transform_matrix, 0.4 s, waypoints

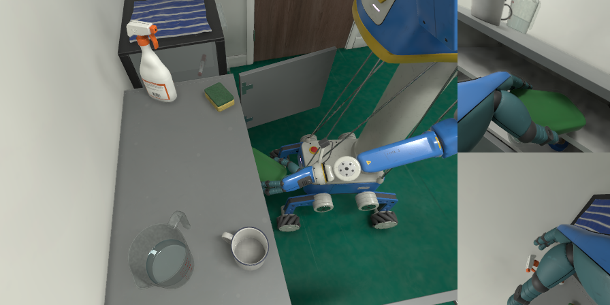R 506 -172 1221, 41 91 -3, 87 -40 -30, 96, tips 15 -12 123, 21 106 124, 4 106 125. L 390 262 715, 67 -60 -43, -66 -75 4, 90, tips 20 -1 125, 22 -113 121, 4 -101 125. Base. Camera 474 680 1452, 5 -56 -83, -100 1 -6
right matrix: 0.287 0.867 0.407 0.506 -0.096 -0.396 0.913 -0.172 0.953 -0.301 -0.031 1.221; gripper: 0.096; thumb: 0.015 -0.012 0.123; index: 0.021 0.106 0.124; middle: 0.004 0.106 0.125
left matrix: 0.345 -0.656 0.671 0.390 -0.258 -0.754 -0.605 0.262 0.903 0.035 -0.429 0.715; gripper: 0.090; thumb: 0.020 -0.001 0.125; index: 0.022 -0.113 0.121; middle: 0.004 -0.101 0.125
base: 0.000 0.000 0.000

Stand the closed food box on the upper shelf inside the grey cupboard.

right matrix: 0.286 0.868 0.407 0.506 -0.096 -0.396 0.913 -0.171 0.953 -0.301 -0.030 1.221
left matrix: 0.383 -0.557 0.737 0.473 -0.212 -0.829 -0.517 0.266 0.899 0.042 -0.436 0.714; gripper: 0.075; thumb: 0.020 -0.023 0.125; index: 0.019 -0.105 0.124; middle: 0.007 -0.090 0.126
